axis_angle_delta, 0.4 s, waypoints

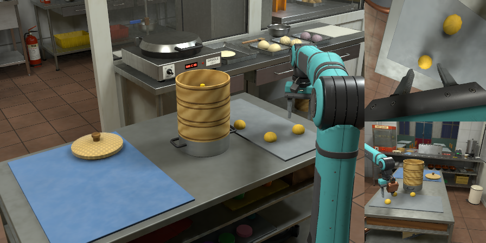R 503 -404 79, 0 0 -100, 81 59 0, 59. Base. Camera -434 774 736, 75 -52 -42, -59 -81 -4

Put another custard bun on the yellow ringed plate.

position: 0.0 0.1 -2.0; gripper: 5.5
